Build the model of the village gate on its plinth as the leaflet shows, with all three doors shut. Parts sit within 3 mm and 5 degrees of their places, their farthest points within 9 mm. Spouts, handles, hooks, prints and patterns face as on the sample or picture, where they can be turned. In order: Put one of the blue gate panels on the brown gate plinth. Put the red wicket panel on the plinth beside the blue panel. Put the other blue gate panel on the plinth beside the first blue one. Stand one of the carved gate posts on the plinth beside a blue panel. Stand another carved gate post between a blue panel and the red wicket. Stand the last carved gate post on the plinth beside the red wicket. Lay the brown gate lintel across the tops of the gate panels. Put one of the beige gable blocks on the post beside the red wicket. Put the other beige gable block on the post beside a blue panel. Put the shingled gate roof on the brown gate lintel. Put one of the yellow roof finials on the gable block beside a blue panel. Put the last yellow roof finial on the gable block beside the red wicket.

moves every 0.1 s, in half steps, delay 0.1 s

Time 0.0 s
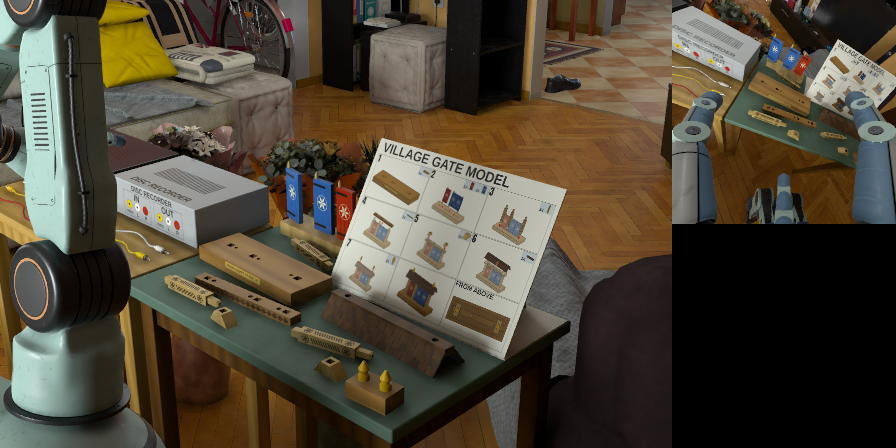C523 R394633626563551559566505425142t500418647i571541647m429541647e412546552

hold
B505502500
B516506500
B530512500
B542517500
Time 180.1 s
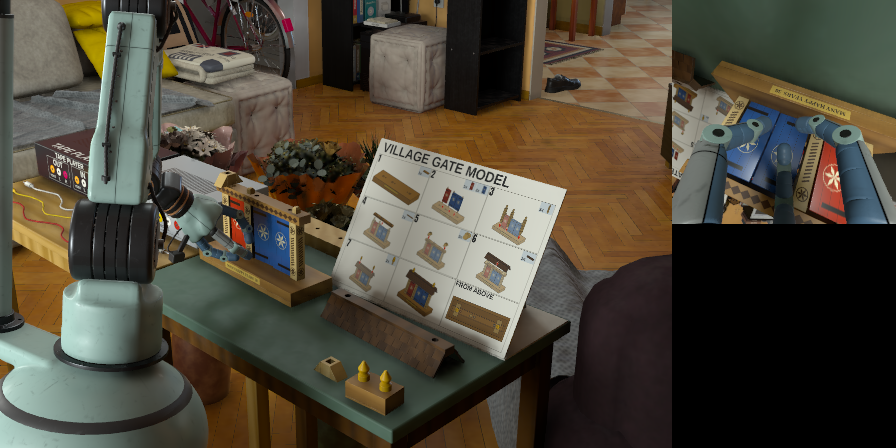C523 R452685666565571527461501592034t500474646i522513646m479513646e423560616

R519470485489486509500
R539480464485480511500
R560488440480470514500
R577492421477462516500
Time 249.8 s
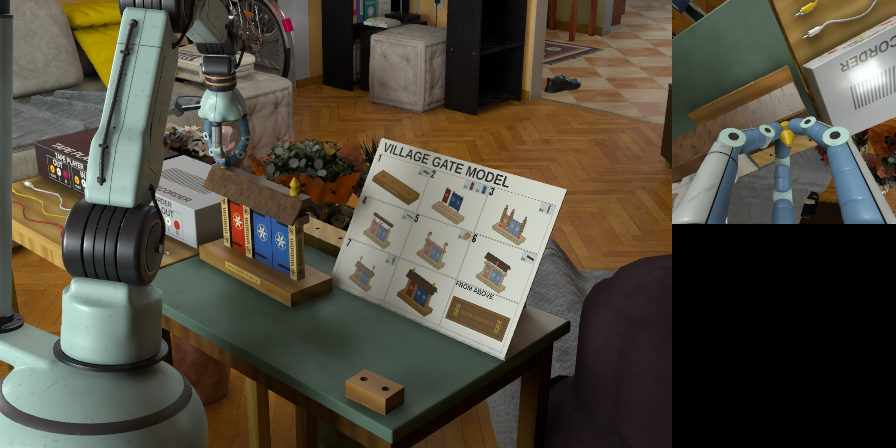C523 R444651697500600508521492597008t500490645i514506646m490503645e433558611

Rt500502499i490496496m508498497
Ri491497497m507499498
hold
R500520500t500501500i494498498m504499499
R500508500498500501500i499499500m501500500
R500502500t500498500i501501500m499501500
R500500500500500500500t500496500i503502500m497502500
Rt500495500i504502500m496502500
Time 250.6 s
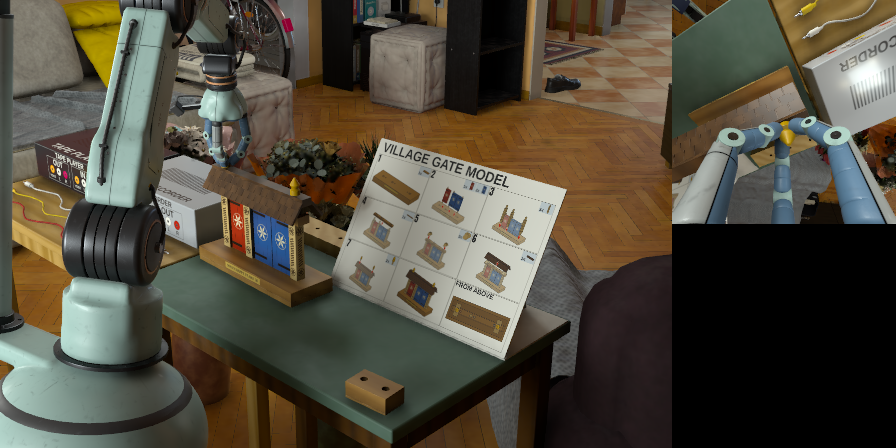C523 R444651697499600508521493597011t500489645i515507647m488504645e433558611

hold
hold
Rt500497501i500501500m498503501
Rt500497501i499501500m498503501
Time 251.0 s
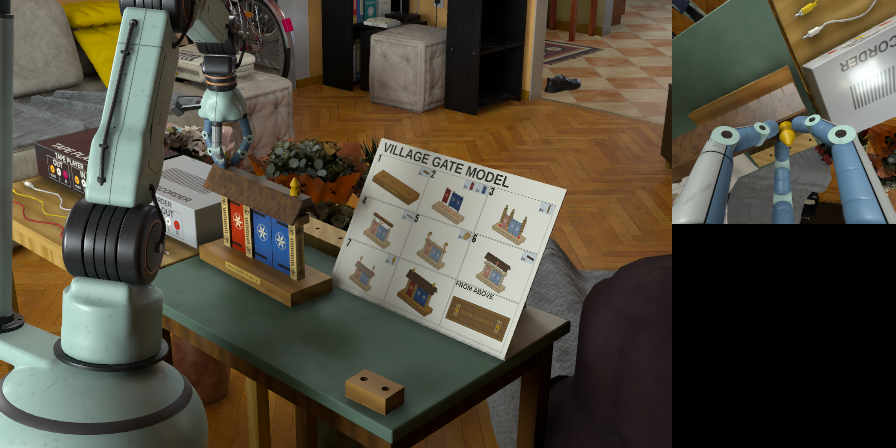C523 R444651697499600508521492597019t500484645i519508647m485506645e433558611

Rt500497501m498503501
Rt500498501i499501500
R500494500t500489501i507505500m491506501
R499478498t500487501i510507500m489507501
R500458496502500499500t500489500
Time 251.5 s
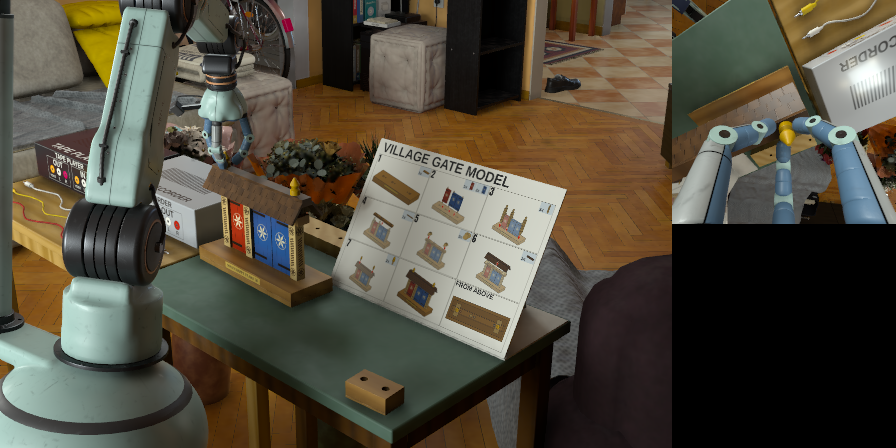C523 R444650697499600508521492597031t500476647i520511647m480511647e433557610

R498444489506500499500i505503500m495504500
R496438481515500498500
R494444473529500495500
R494452469540500493500
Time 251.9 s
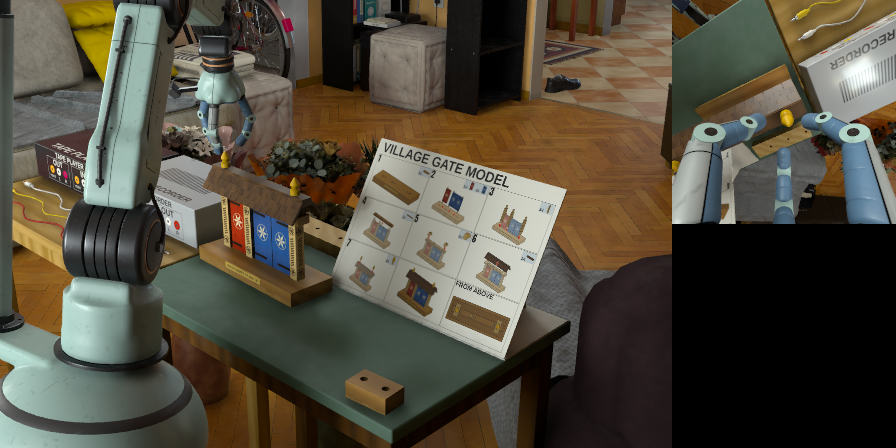C523 R444636694502598520521480596047t500468647i527516647m473516647e431551598

R494456466543500491500
R496462470539500491500
R495468475528500496500
R495478484517500497500
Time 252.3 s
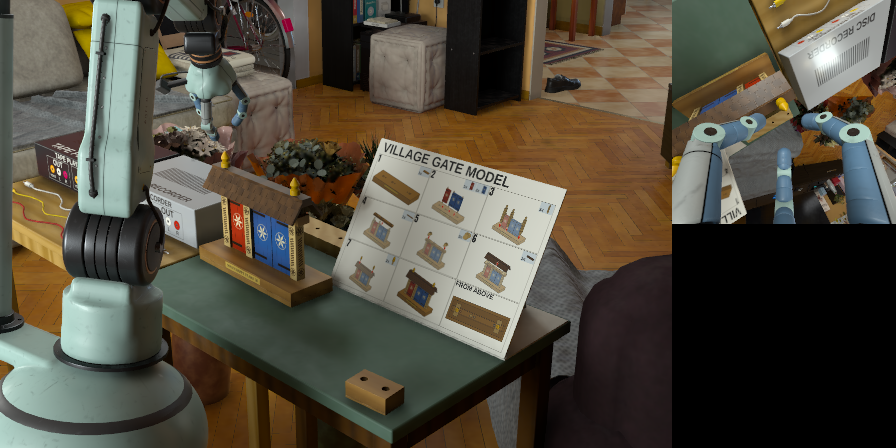C523 R443628689506589545519455587047t500468647i527516647m473516647e429545576

R499490494508500498500
hold
hold
hold
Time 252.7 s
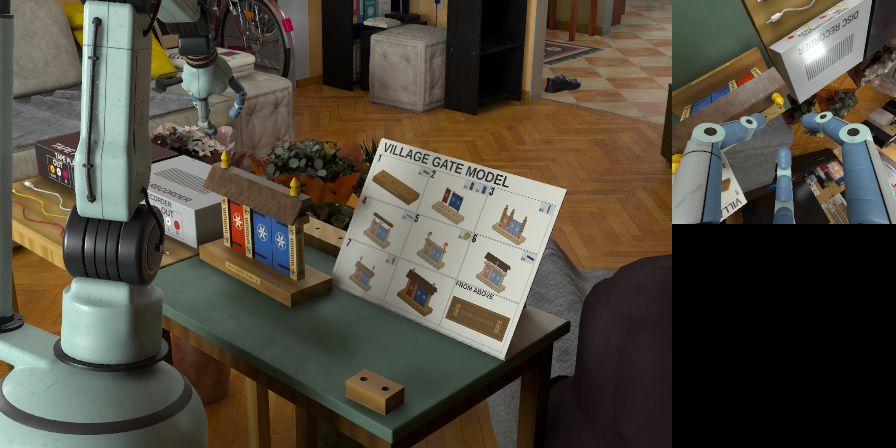C523 R442626687507586550518450584047t500468647i527516647m473516647e428544573

hold
R492520498499502498500
R484544493499504494500
R476570491498508485500
R471586489497512479500
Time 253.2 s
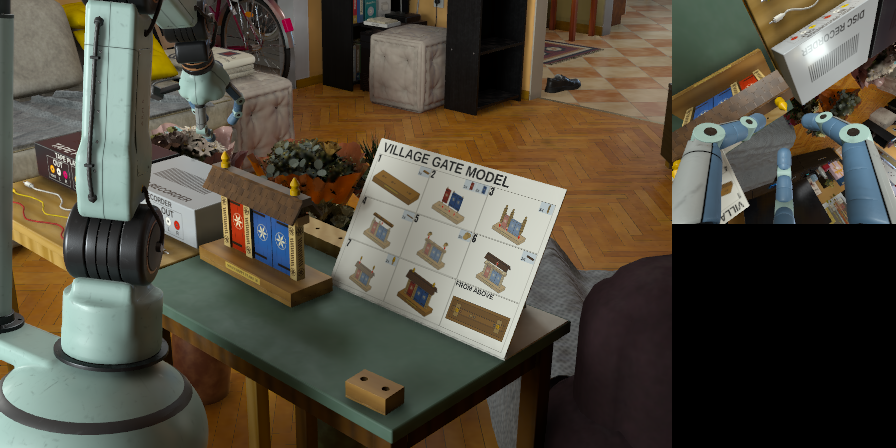C523 R440632686511586549519450584047t500468647i527516647m473516647e429545576

R470592492497512479500
R477586497498512480500
R491566505500508488500
R503542510
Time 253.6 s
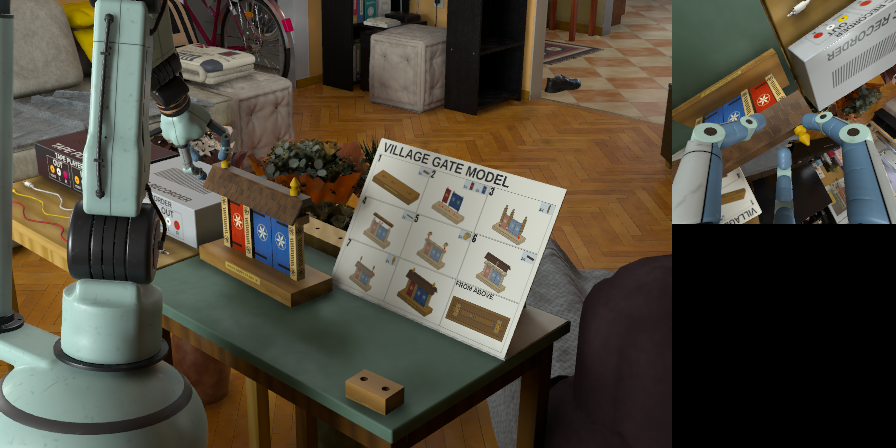C523 R435653685528584546518449584047t500468647i527516647m473516647e428547588

R506522506
R504506502
hold
hold
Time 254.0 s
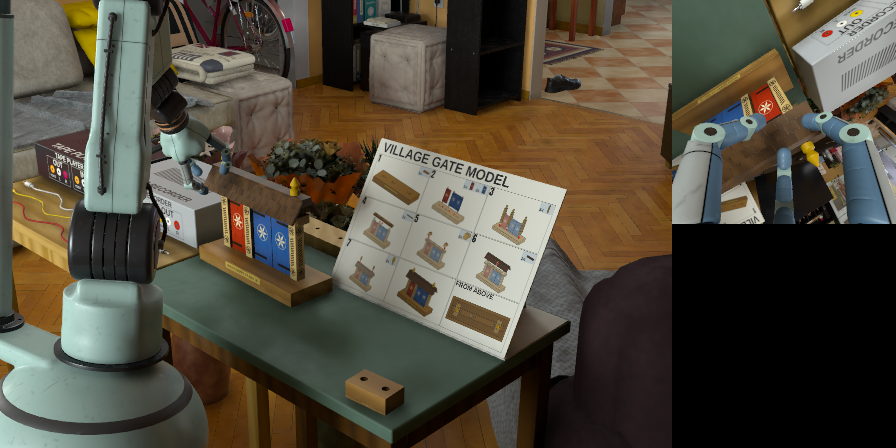C523 R436655686528584546519448584047t500468647i527516647m473516647e428548590

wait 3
R501502502
R504504502
R505506504
R505506504
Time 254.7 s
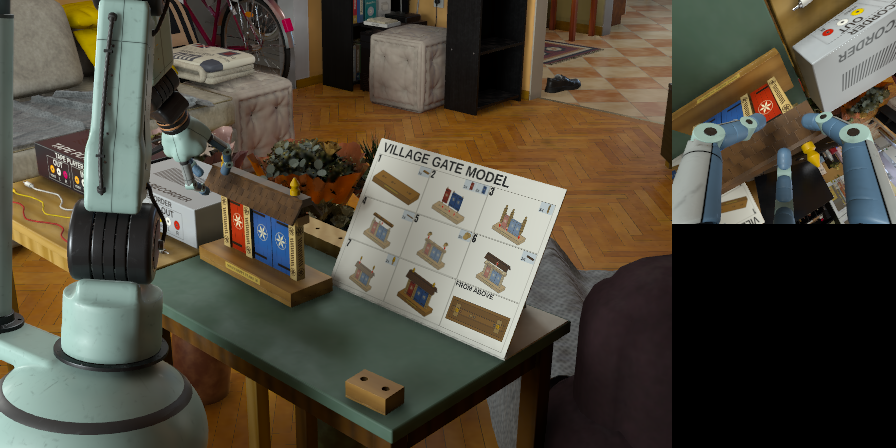C523 R436656687528584546519449584047t500468647i527516647m473516647e428548591

R504504502
R504500502
R505500504
R505500504
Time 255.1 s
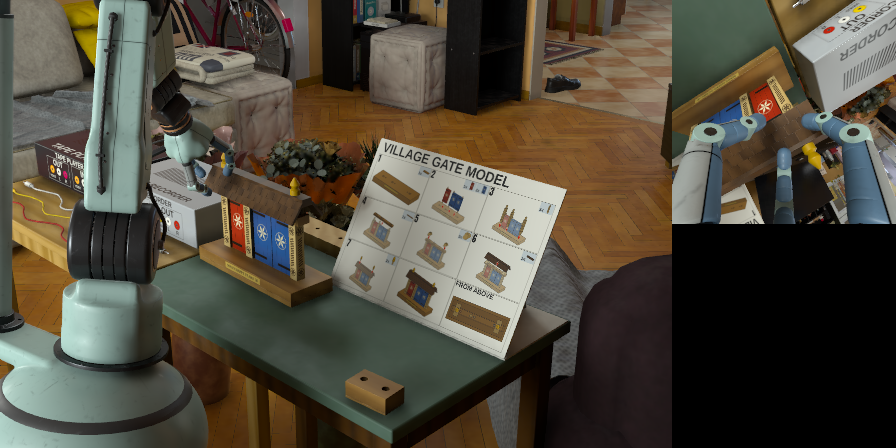C523 R437657687528584546519448584047t500468647i527516647m473516647e428548592

hold
R501500502m499500500
hold
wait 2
R490490487
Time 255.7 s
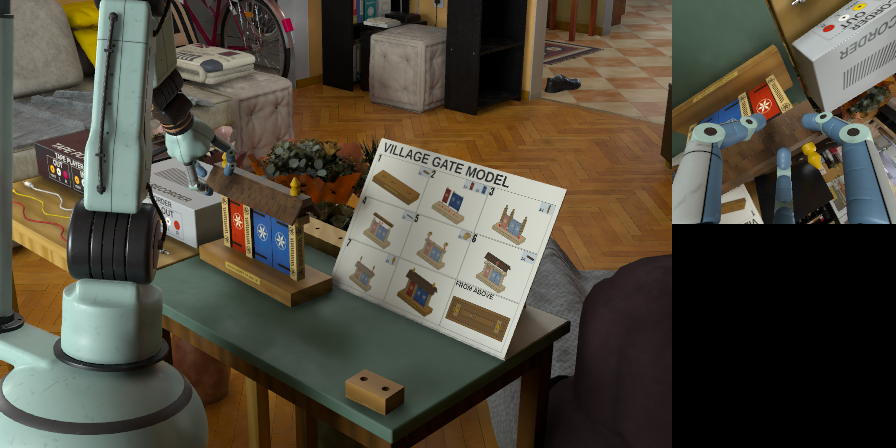C523 R437656688528584546519448584047t500468647i527516647m473516647e428548592

R481478474
R485458458
R495442447
R502442448
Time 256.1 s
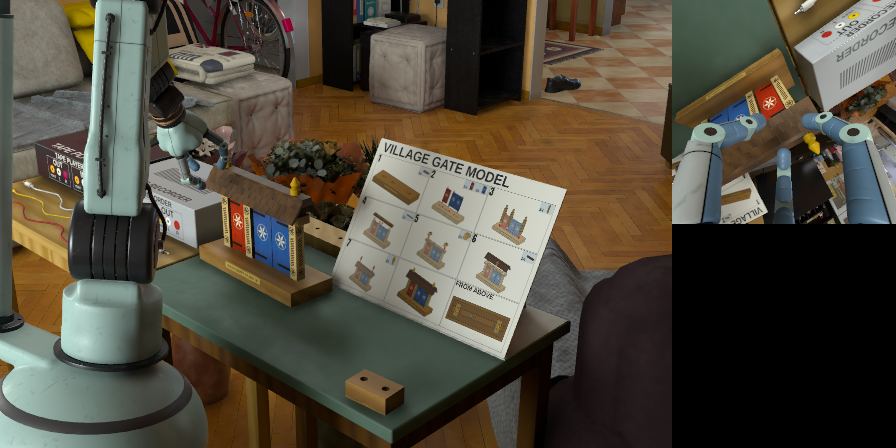C523 R435648680529584546519448583047t500468647i527516647m472516647e428545580

R505454460
R502476480
hold
R501500502499500498500
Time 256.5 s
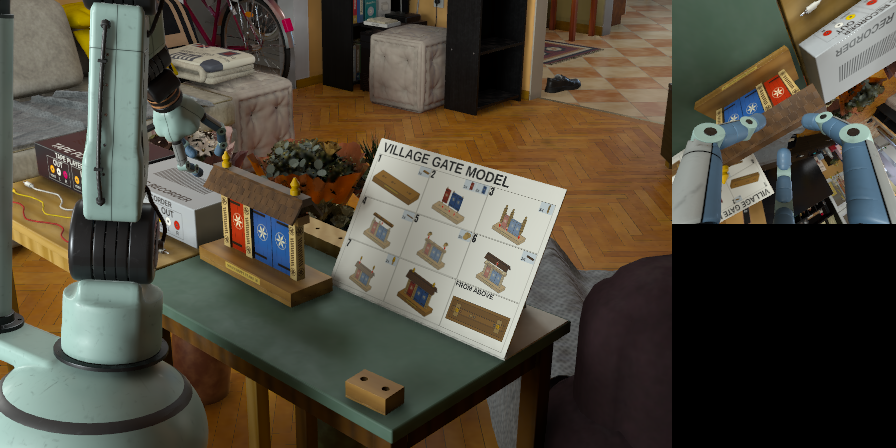C523 R435642674528584546519448584047t500468647i527516647m472516647e429544571

hold
hold
hold
hold
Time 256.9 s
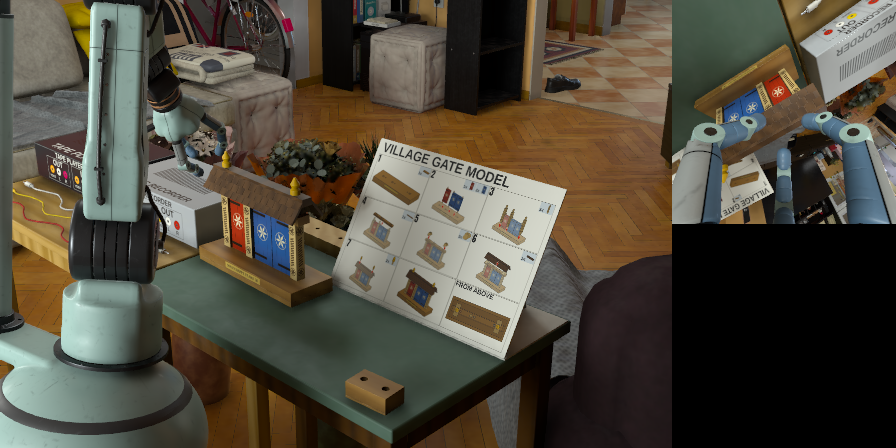C523 R436642674529584546518448584047t500468647i527516647m472516647e429544571

hold
hold
hold
hold
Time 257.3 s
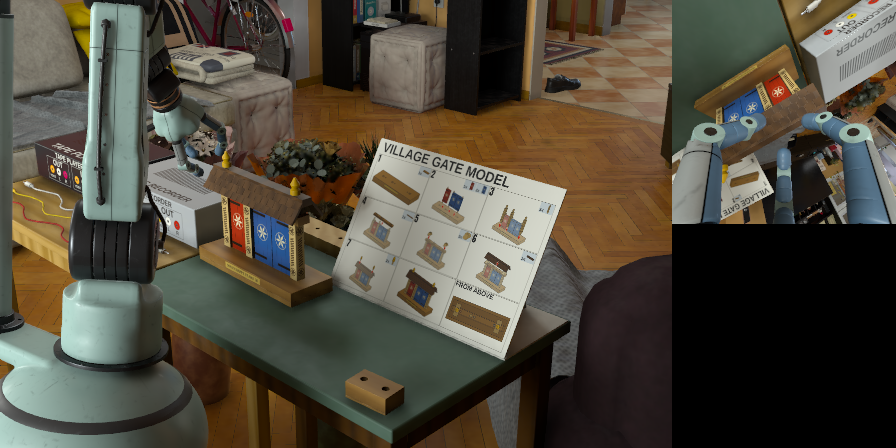C523 R435642674529584546518448584047t500468647i527516647m472516647e429544571

hold
hold
hold
hold
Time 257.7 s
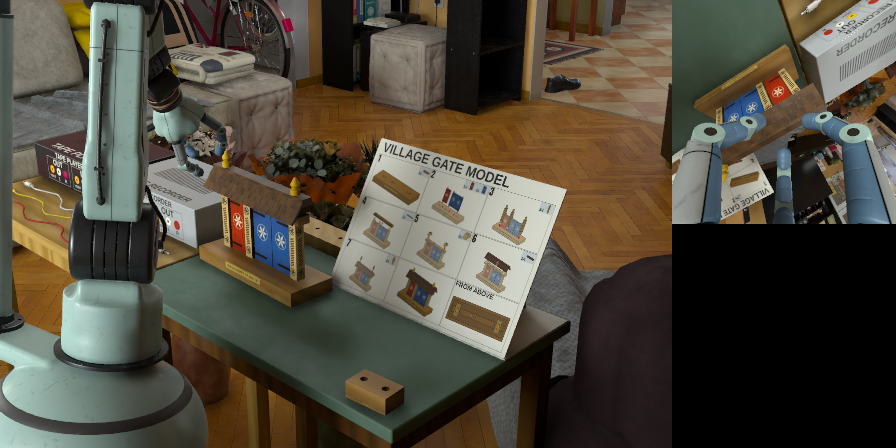C523 R436642674529584546518448584047t500468647i527516647m472516647e429544571

done
